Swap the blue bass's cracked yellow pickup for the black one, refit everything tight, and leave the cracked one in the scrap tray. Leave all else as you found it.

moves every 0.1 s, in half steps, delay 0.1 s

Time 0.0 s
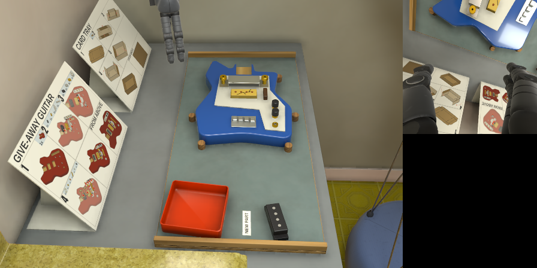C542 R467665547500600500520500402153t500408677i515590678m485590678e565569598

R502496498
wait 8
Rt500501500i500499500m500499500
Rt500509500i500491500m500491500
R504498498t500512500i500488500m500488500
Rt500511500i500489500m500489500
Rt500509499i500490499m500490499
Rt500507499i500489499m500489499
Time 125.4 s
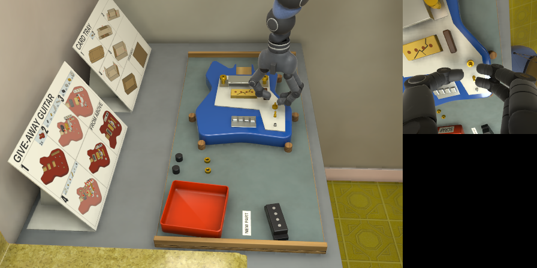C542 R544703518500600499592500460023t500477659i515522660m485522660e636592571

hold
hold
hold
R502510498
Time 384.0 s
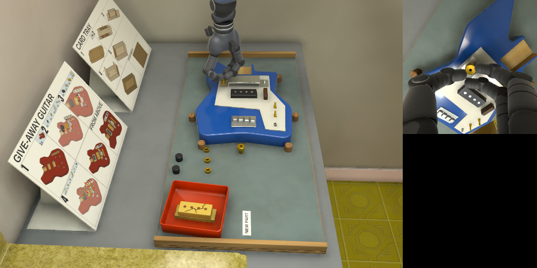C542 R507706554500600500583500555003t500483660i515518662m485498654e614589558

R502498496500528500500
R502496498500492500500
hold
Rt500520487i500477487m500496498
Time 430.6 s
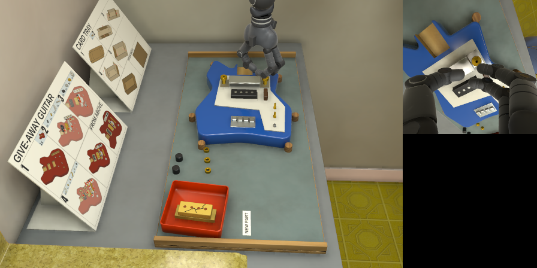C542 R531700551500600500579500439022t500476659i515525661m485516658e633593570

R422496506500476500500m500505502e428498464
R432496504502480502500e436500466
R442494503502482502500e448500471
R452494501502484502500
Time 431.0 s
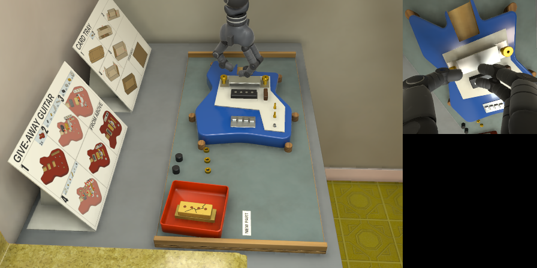C542 R514699553501600500588499453027t500475658i515524660m485523660e619591562

R462496502500488502500
R474496501500492502500
R486496499
hold
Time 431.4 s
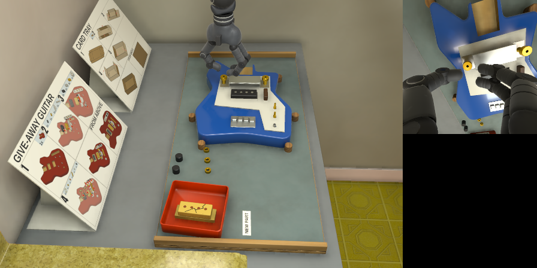C542 R507699553500600500592500460027t500475658i515524660m485523660e614591559

hold
hold
R500512498
R500528496t500501500
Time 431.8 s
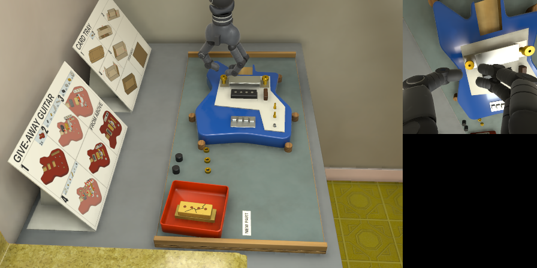C542 R506699553500600500592500460027t500475658i515524660m485523660e614592560

R502532496t500503499i500498499m500498499
R502526498t500502500i500498500m500499500
R502512498t500502499i500498499m500498499
Rt500504499i500497499m500497499
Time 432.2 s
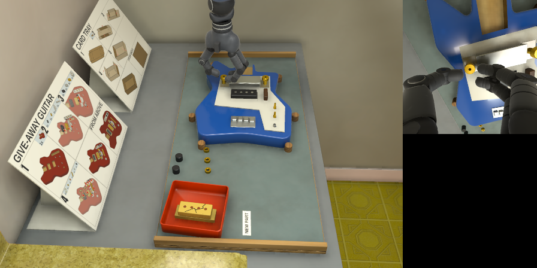C542 R506706553500600500592500460023t500477658i515523660m485522660e613595561

Rt500500501i500500501m500500501
Ri500500501m500501501
Rt500502501i500497501m500497501
Rt500504500i500495500m500495500
Rt500505500i500495500
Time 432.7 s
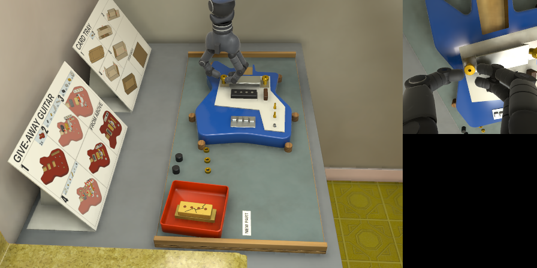C542 R506706553500600500592500460019t500479659i515520660m485520660e613595561

Rt500499500i500495500m500495500
Ri500495500m500495500
Ri500500499m500495500
Rm500495500
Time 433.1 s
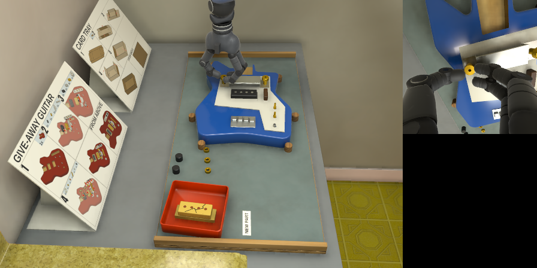C542 R506706553500600500592500460014t500479659i515516661m485513660e613595561

Ri500501499m500495500
Rm500495500
Rt500506498i500496499m500497498
Rt500511495i500492497m500495496
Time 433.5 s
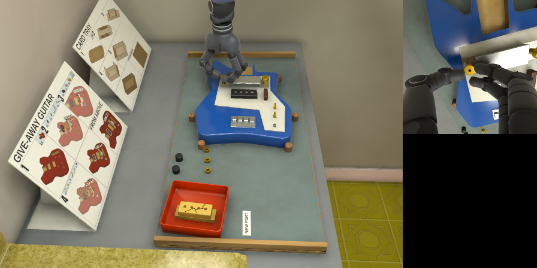C542 R506706553500600500592500460012t500479659i515517660m485508660e613595561

Rt500514493i500488495m500492494
hold
Rt500514493i500486494
Rt500514492i500485493m500497499
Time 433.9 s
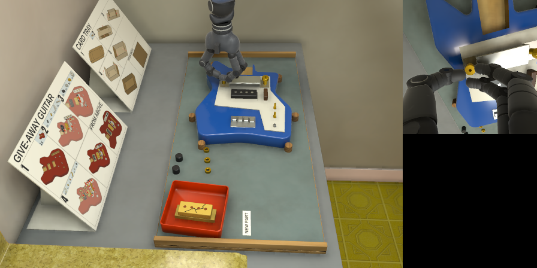C542 R506706553500600500592500460006t500481659i515518661m485501655e613595561

Rm500498500
Rt500514492
hold
R504500496500508500500
R502500496500516500500
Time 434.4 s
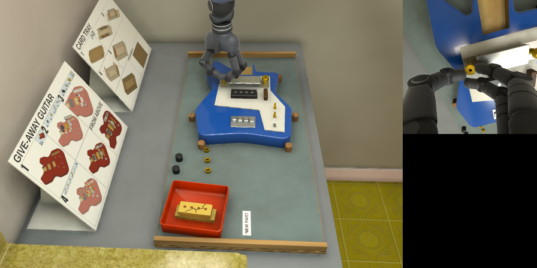C542 R506706554500600500591500458004t500482659i515518661m485499655e613595561

R502500498500526500500
R502496498500498500500
hold
Rt500515491i500482492m500498500
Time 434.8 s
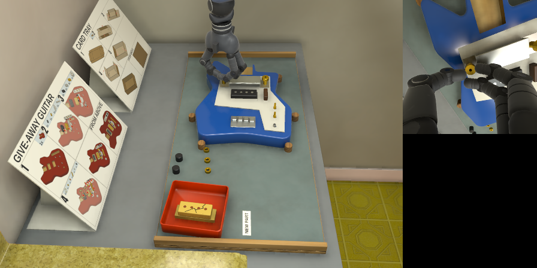C542 R506706554500600500590500456004t500482659i515519661m485499655e613596561

hold
hold
Rt500516490i500481490m500498499
R502498496500508500500t500517489i500480490
R502498498500518500500t500518489i500479490m500497499
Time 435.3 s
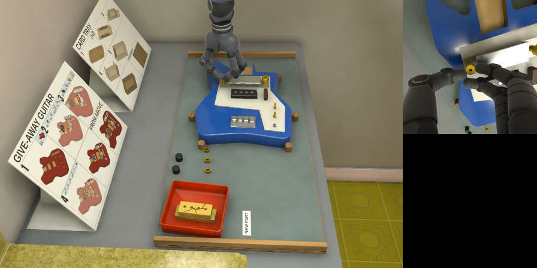C542 R506706554500600500589500454003t500483660i515518662m485497655e613596561

R502498498500514500500
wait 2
R502500496t500514491i500483491
Rt500506497i500493497m500499499
Rt500499500i500501500m500501500
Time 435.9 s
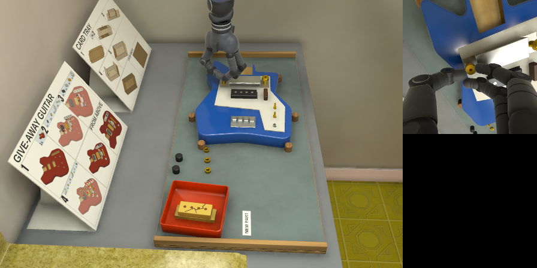C542 R506706554500600500587500450003t500483660i515518662m485497655e613597561

R502496496t500498500i500502500m500502500
R503482490t500496500i500504500m500504500
R501470478502498500500t500499500i500501500m500501500
R501474448502492500500t500497499i500504499m500509501
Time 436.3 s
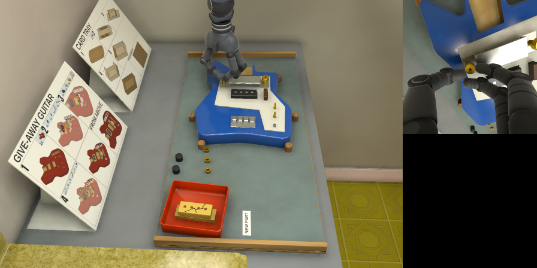C542 R506704553500600500586500450008t500480660i515521662m485499655e613595560

R503488418500486500500t500495499i500506499m500519504e485490485
R504496402500484500500t500496499i500503498m500520504e481490483
R502496396500482500500t500498499i500499499m500515503e477492481
R502498394498480500500t500501499i500497499e473496478
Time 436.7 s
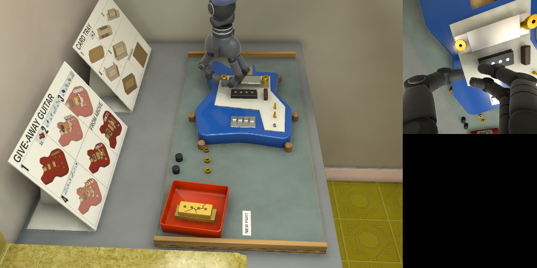C542 R506702535500600501591501459022t500476659i515525661m485516659e610592557

R504498396498480500500m500503501
R504496396498482500500
R502496394500482500500
R502498394500482500500e462494466
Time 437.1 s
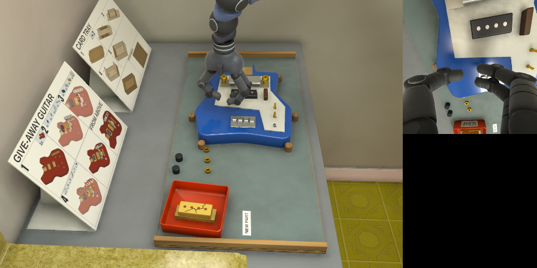C542 R506702513499600500596501472022t500477658i515522660m485521660e604590551

R502498394498480500500e462492464
R504496394498480500500
R506502400498482500500
R503524418498486500500
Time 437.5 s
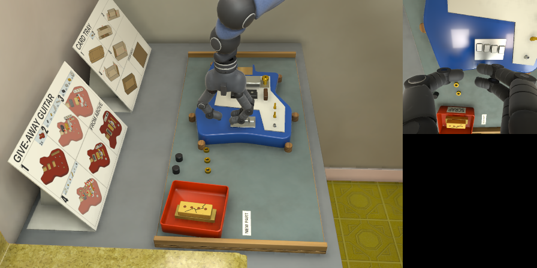C542 R506702487499600501599501488022t500477658i515522660m485521660e596588543

R501546442500490498500
R502556470
R503554490e486530503
R504544498498500502500
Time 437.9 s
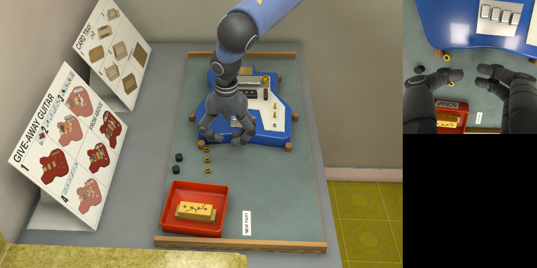C542 R506714480500600501600500493022t500477658i515522660m485521660e589594540

R502530498
R500514498
hold
R502498496
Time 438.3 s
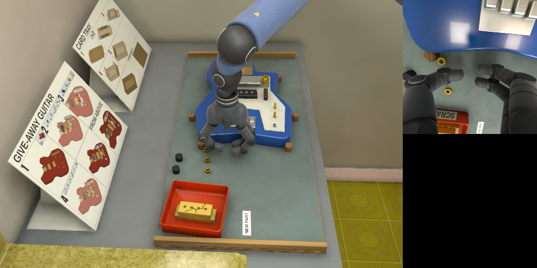C542 R506718480500600500600500493022t500477658i515522660m485521660e589596541

hold
hold
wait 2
R500498500
hold
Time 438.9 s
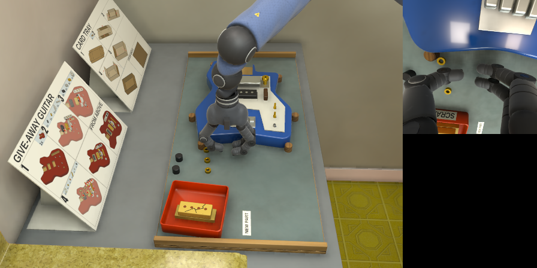C542 R506718480499600500600501493022t500477658i515522660m485521660e589596541

hold
hold
R488496499500496500500t500501500i500499500m500499500
R472496502500492500500t500504498i500496498m500497498
